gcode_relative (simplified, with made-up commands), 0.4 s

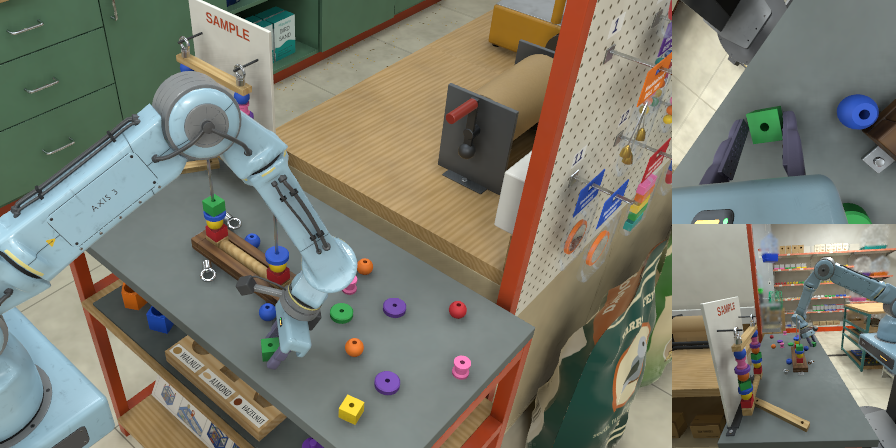R 462 -151 16, -39 31 -87, 62 78 0, 42. Camera -66 -765 963, 57 51 -65, 68 -73 2

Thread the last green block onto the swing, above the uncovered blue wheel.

G91 G1 X0.0 Y0.0 Z-0.1 A0.0 B0.0 C0.0 S0.1
